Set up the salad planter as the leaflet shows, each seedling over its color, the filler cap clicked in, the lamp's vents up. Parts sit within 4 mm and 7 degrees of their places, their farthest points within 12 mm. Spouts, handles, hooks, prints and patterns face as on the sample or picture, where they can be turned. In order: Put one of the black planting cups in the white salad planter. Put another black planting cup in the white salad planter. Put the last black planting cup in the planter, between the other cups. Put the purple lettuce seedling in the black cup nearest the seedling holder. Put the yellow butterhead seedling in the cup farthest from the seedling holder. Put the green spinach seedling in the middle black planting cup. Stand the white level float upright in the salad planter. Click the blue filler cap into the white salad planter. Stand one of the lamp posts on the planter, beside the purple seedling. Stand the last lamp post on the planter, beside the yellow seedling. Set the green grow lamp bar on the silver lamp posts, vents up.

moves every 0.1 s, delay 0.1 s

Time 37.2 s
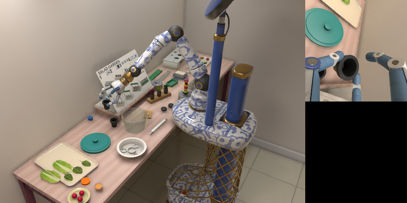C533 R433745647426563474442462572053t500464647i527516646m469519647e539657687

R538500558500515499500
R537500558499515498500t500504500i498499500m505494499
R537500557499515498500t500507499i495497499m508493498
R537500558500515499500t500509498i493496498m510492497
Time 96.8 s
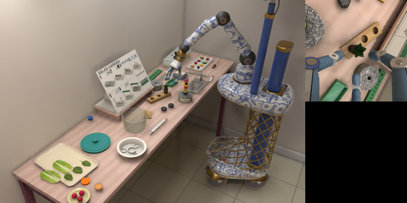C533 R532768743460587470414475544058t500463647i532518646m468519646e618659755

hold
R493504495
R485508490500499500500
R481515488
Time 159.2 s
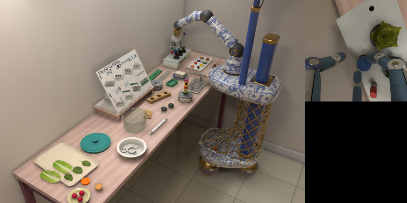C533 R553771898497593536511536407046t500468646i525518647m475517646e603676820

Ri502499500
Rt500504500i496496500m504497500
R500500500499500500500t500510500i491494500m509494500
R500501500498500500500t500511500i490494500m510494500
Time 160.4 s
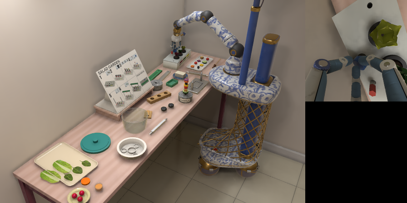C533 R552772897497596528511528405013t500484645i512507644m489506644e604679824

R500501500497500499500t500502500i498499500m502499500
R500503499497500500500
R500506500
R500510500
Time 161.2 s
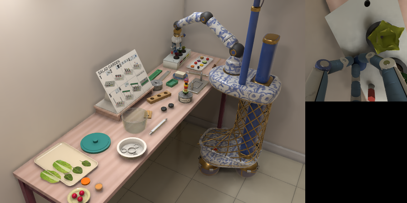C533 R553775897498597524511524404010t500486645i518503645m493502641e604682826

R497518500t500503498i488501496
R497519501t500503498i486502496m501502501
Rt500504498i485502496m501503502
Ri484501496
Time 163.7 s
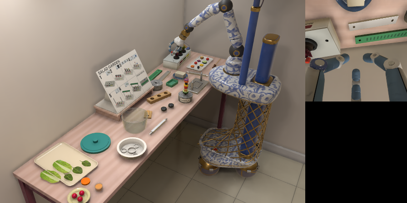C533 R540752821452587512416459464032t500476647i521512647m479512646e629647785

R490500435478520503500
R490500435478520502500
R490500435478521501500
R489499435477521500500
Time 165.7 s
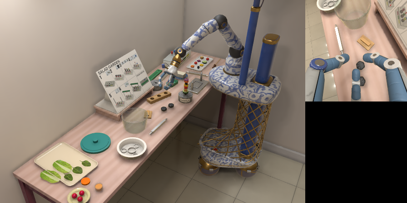C533 R518752684458575449487551585032t500476647i521512647m479512646e609666742

R487504436481516482500
R488513440483514483500
R489529447485512484500
R491544461488509488500
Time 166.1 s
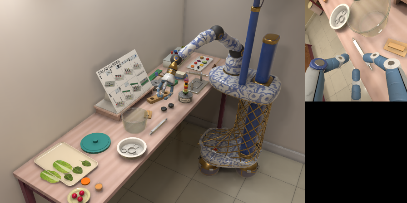C533 R515755657466571439519569569032t500476647i521512647m479512646e602683730

R494556478492505493500e480543491
R496555493e483535496
R498546500e487526500
R499530502
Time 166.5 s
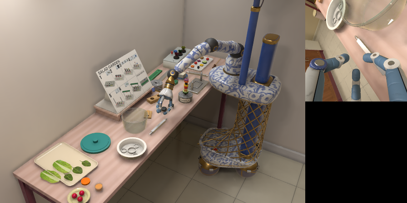C533 R513777648469569434530573562032t500476647i521512647m479512646e595698727

R499514502
hold
hold
hold
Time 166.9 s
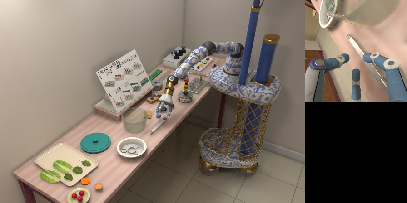C533 R513782649468568434530573561032t500476647i521512647m479512646e594700727

hold
R500512499
R499525497
R499530496
R499525496
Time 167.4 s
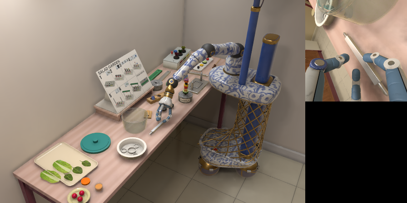C533 R512790647468568434530573562032t500476647i521512647m479512646e592707726

R499514498
hold
R500501500
Ri500502501
Rt500503500i498501501m502500501
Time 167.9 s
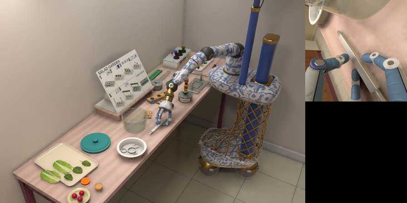C533 R512794647468568434530573561031t500476647i521510646m479511646e591710726

Rt500509500i493498501m507498501
Rt500502499i498500499m502500499
Rt500506498i491497497m508497497
Rt500511495i486493493m514493493
Rt500514495i483491492m517491492
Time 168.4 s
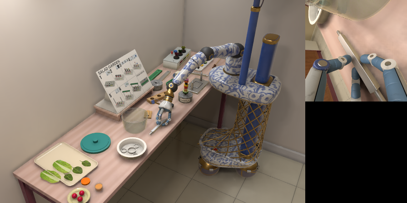C533 R512794647468568434530573562019t500482645i515508645m485508645e591710726

hold
Rt500505498
Ri485495492
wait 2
R500489500
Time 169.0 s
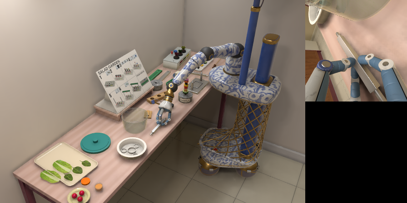C533 R512794647468568434530573561010t500490643i513505645m487505645e591710726

R500476500m515495493
R500463500
R500457501m515496493
R500452500i484496492m515496492
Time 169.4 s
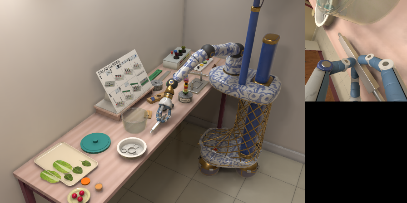C533 R512783647468568434530573561009t500490643i514505645m487505645e594701726

R500453501
R500461500
R500471500
R500484500
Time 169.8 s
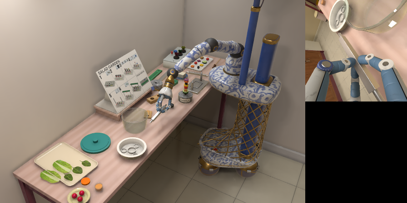C533 R512766647468568434530573561009t500490643i514505645m487505645e598693727

Rt500503498m515497492
Ri484497492
hold
R500499502
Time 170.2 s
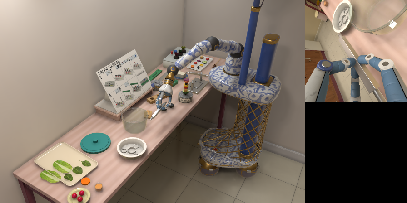C533 R512763647468568434530573561009t500490643i514505645m487505645e598692727

R501495512503497503500t500503499i483497492e505490503
R502490525506493508500m516497492e507479508
R503483541510488513500
R503478554514484515500
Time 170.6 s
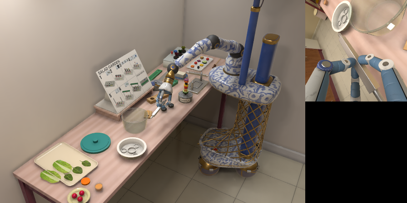C533 R513761654467569436520571567009t500490643i513505645m487505645e600684731

R504475561516482516500i483497491
R504475564516480517500t500502499
R504475564516479516500
R503476564516478516500
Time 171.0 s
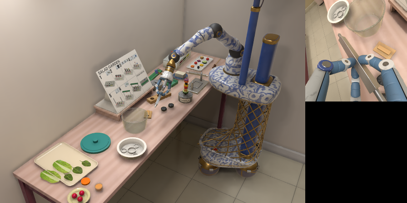C533 R514751679465574443485556581009t500491643i514505645m487506645e605668743

R504477564516478516500i482497491
R505479565515478516500
R507482566515479518500
R508487567514480519500e520479530
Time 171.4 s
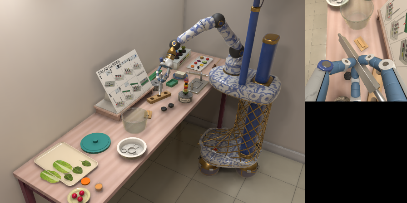C533 R516742706463577448449530581009t500491643i513505645m487506645e611658757

R510491567515480519500m517497492e520481529
R511495567515480519500e519484530
R512498567516481519500t500501499e518486529
R512500567516481519500m517497491e518489526
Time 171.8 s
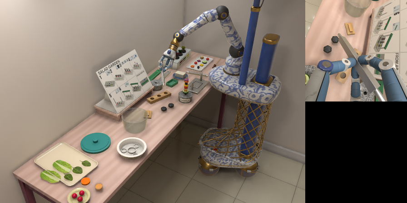C533 R520739733455576453425496566009t500491643i513505645m487506645e620651770

R513500567517481518500
R513501567518482517500t500501500
R514501566519482516500
R515501566519481515500
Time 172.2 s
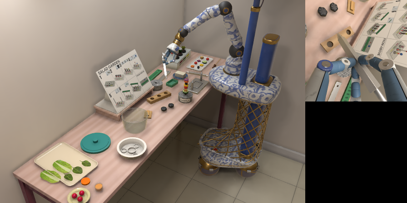C533 R525739761447574459416462539010t500490643i513505645m487506645e626648779

R517502565520480513500
R519503565520479512500
R522505564520479510500
R523505564520478509500i481498490
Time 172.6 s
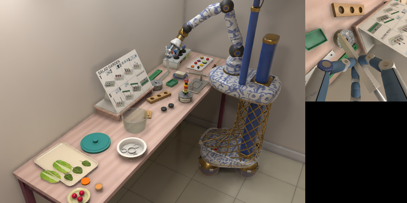C533 R532740788444574464420440502010t500490643i513505645m487506645e629647786

R524505562518476507500
R524505563517475506500e489507519
R523506563514473505500i482498491
R523506563511472504500
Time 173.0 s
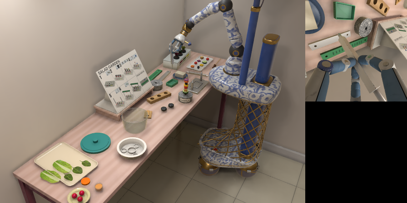C533 R542742815448578464433437460010t500490643i513506645m487506645e625650794

R523506564508472504500t501500500
R522505561505472504500
R518504548502477504500
R513504534500484504500
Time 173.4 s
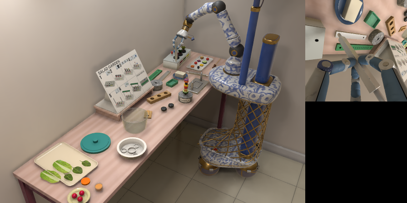C533 R552744840460579454459439432010t500490643i513506645m487506645e617659811

R507502518500492502500
R502500506500497501500
Ri481498490
hold
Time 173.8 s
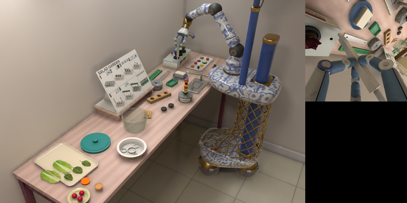C533 R555745846464578449468438428010t500490643i513506645m487506645e616662815

R499500501
R492503505500501499500
R484507509500502499500t500499500
R479509511500503500500e485515508
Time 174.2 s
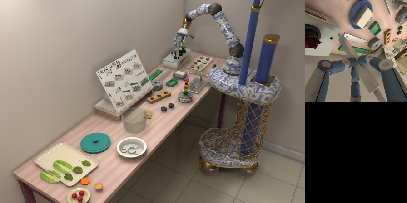C533 R553746848464578449467438428010t500490643i513506645m487506645e614665817

R481508511
R489504507500502500500t500500501
R496501503
hold
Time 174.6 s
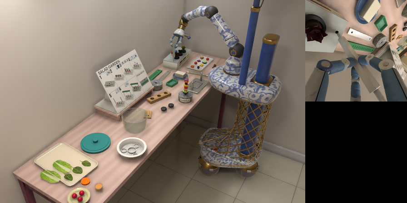C533 R546748851463578450465438429010t500489644i513506645m487506645e610669819

hold
R503500502499499500500
R505500504
R503502503
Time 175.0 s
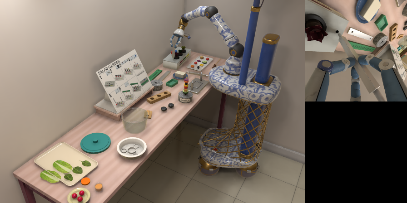C533 R547749852463578449466438430010t500489644i513506645m487506645e611669820

R499503500
R497504498
R498504499
R499503500
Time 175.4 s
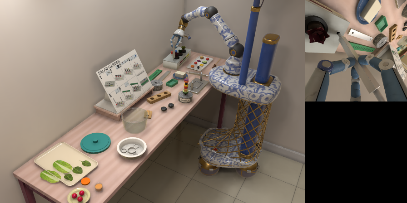C533 R547750852463578449466438430010t500489644i513506645m487506645e610670820

R500503500
hold
Rm517498491
hold
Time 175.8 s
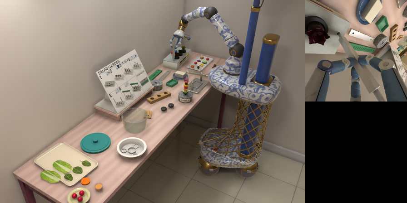C533 R547751852463578449466438430010t500489644i513506645m487506645e610670820

hold
R500501500503500497500
R500502499508499494500
R499501498514499490500
R499499498519500486500
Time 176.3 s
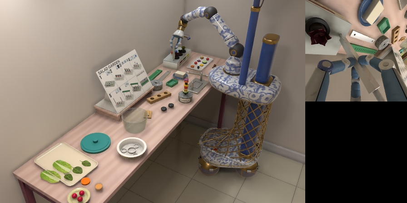C533 R547752852468583455463445425010t500489644i513506645m487506645e608668816

R499499498522500484500t500505496i487494492m514494493
R498500498523499484500
R498500498523499484500t500504497i487494493m514494493
R498500498522500484500t500502499e484500465
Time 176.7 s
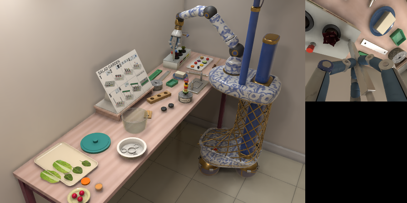C533 R547751852487598482455478413008t500492642i513504644m486504644e604665803

R498500498518500487500
R499500498512500491500m514497494
R500500500507500495500i486497494
R500501500
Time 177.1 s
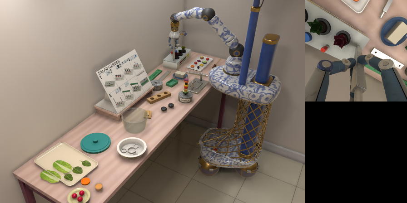C533 R547751852503600504454505412008t500491642i513504644m487504644e600665794

Rt500503498
hold
Rt500503499i489498495m510498495
R501506502t500501500i496499499m504499499
R501511503t500499500i501500500m499500500
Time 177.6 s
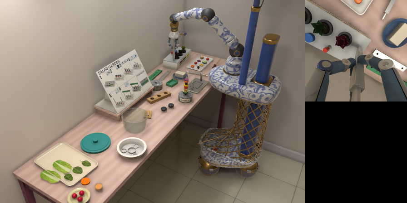C533 R547751852504600506454507412008t500491643i513504644m486504644e600666794

R501515501t500498500i501501500m499501500
R500517499t500497500i502502500m499502500
R500516498t500497500m498502500
R500516498t500493501i505504500m495505500
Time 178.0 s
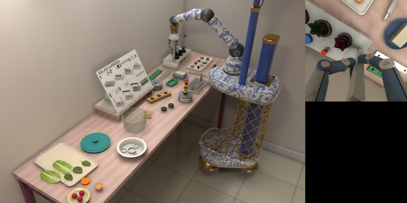C533 R547757852504600506454507412013t500489643i515504645m484504644e599667795

R499517498t500487502i509508501m490510501
R499518497t500486503i508508502m492508502
R500519497t500489503i506506502m494506502
R500522498i503503501
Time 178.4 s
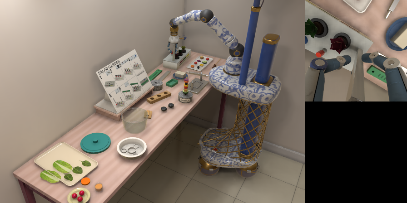C533 R546760851503600506454507412035t500476645i523512646m476512646e598668795

R500522499t500497501
R500522500i501501500
hold
hold
R500511500i500501500e496504499
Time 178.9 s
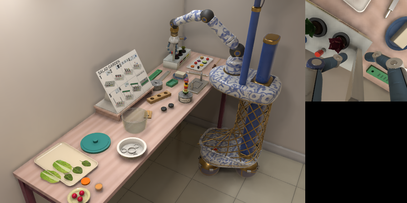C533 R546761851503600507454507412041t500471647i525514646m475514646e598668795

R501500502e499501499
R503489510e503498503
R507479518499500500500e505497508
R510475525
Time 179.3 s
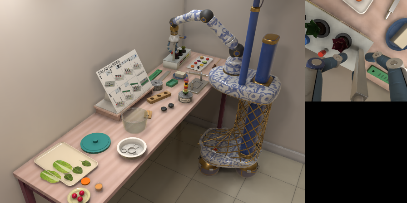C533 R548756855504600505454507412041t500471647i525515646m475514646e599667796

R513479527500501501500
R519485518502508505500
R527489504505515510500
R536493488507522515500
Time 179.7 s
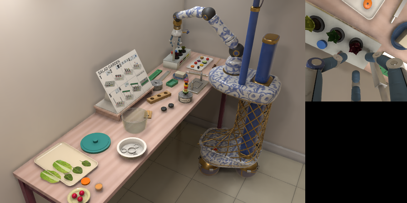C533 R555749862497600508444505417041t500471647i525515646m475514646e606662796

R541497478507527520500
R543499473505530522500
R543500472501531521500
R542502472495532515500
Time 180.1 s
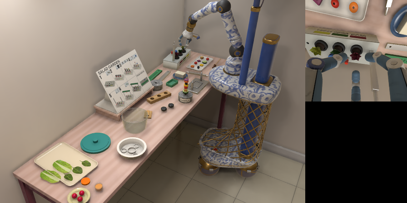C533 R572748852473594521416488447041t500471647i525515646m475514646e632646786

R539503473490533507500
R532505474486531496500
R525509475484528486500
R515516476484523479500e460508492
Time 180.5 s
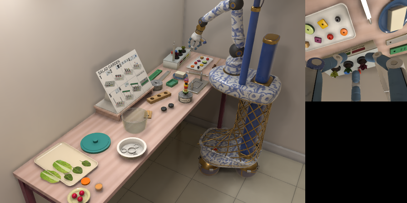C533 R586750841482597515402483490041t500471647i525515646m475514646e643643783

R506522476486519476500
R495528475488516475500
R488534475489515475500
R484538475490513475500
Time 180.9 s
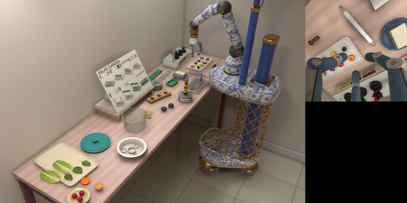C533 R586762830518598498403518516041t500471647i525515646m475514646e616653780

R485539475491512475500
R487538474493511476500
R490536474494510477500
R493529478495507481500
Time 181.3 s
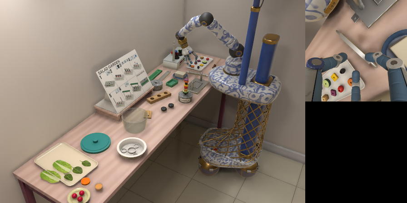C533 R581777819549585482419552527041t500471647i525515646m475514646e590674779

R496521484496505486500
R499511491498503493500
hold
hold
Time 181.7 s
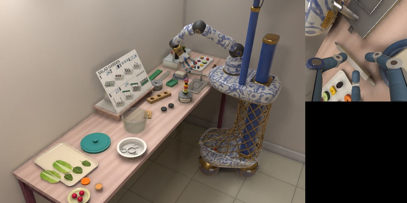C533 R580782814559577477428563529041t500471647i525515646m475514646e584683780

hold
R507505507500496500500t500503500i498499500m502499500
R515511513500492500500t500502499i498498499m503499499e497504500
R520518516500491501500t500506498i492495497m508496497e496507501
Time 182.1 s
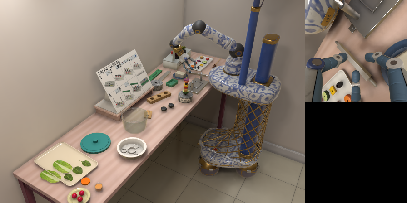C533 R583785817560577480427563525038t500473646i524514646m476513646e584683780

R520522515500491501500t500503500i497498500m503499500
R515523510500494500500t500503499i496498499m504498499
R508520504500497500500t500499501i502501502m498501502
R503512500t500501500i498499500m502499500
